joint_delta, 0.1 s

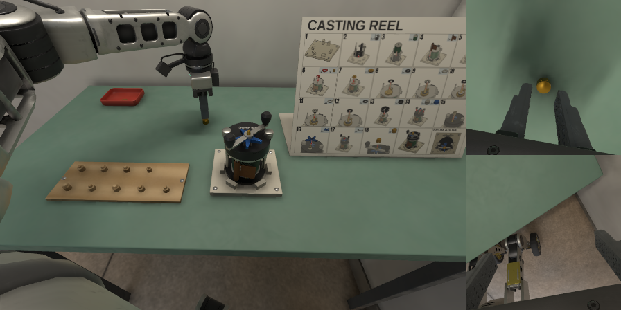R joints 130 64 -103 95 -71 112 -148, 400 -357 1075, 0 0 -100, 0 -100 0, 110. L joints 101 43 -104 74 100 -86 -27, 536 285 893, 0 0 -100, 84 54 0, 27. Torso joints 328. Base. Head 22 45. Camera 115 30 1203, 65 26 -71, 37 -93 0

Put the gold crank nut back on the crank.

L497500500500499503499500 B500500500
